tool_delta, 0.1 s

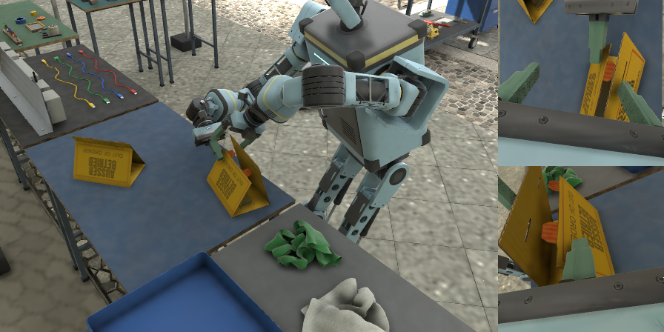R -103 887 1237, 41 42 -81, -89 1 -45, 0. L -66 800 1199, -59 79 18, 78 49 39, 110. Base. Camera 1792, 0 60 80, 100 0 0

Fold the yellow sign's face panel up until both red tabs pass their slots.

R500500500 L499499502500500500500 B500500500
